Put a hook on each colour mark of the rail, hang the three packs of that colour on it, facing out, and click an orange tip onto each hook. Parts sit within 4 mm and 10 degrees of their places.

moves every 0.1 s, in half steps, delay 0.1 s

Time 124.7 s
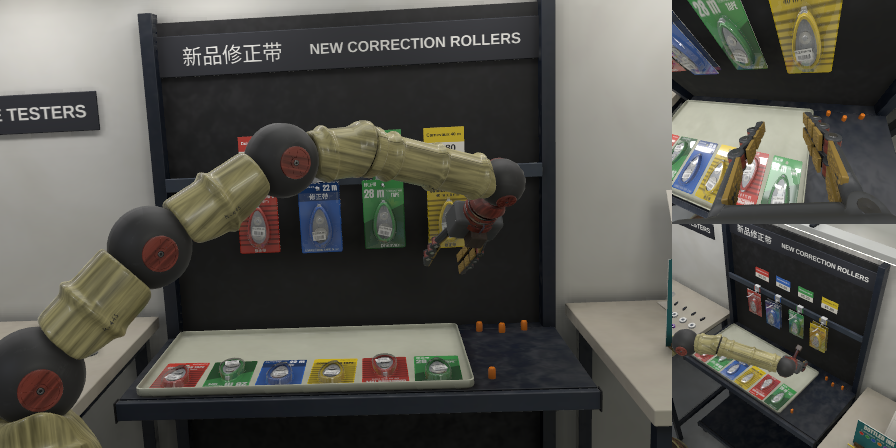C509 R550585631473569567596518520062e477518535

R472556430414500491500
R474556432417508484500
R476556437424514476500
R479552445433516473500
R483552456445514473500
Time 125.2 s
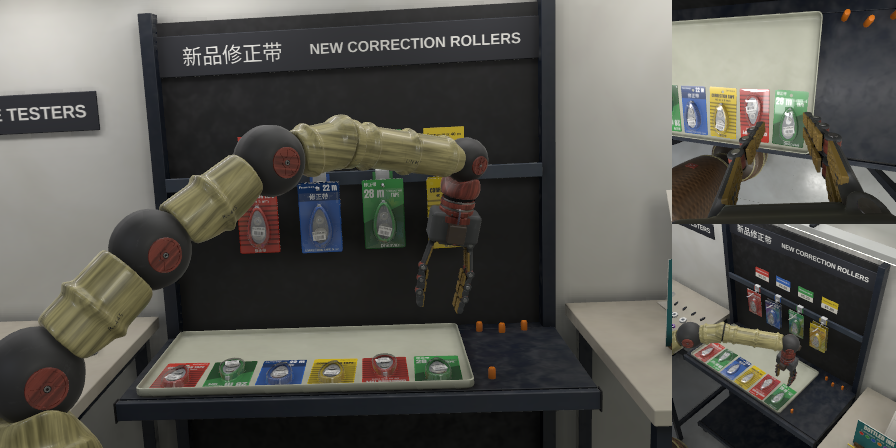C509 R545600615485598508599515502062e471519546

R488548464459512475500
R491542475474508483500
R492534483487504492500
R495522491
R497512496
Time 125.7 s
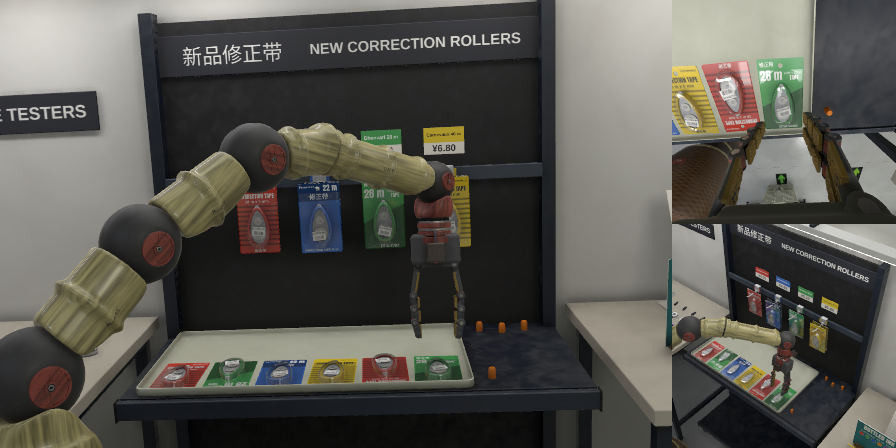C509 R543611608498599483600500492062e465518552

R496502500
hold
hold
hold
R498514498
R498534498
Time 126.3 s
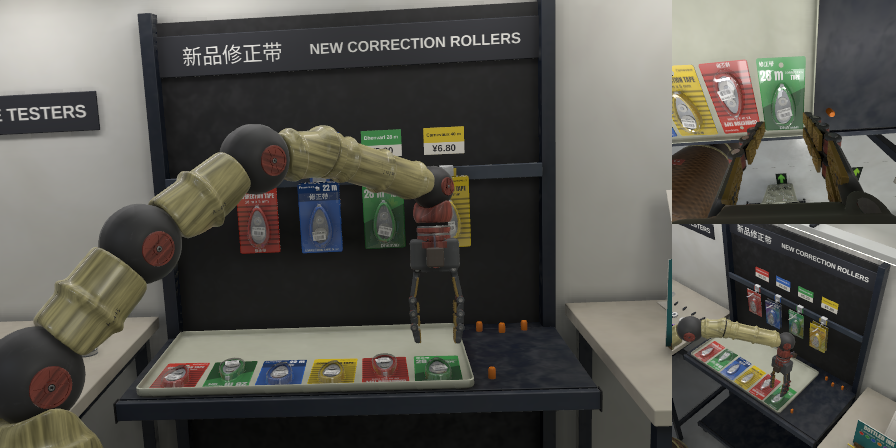C509 R542613608498598483600500492062e465519552

R497552496
R497554496
R497546496
R497532496
R498514498
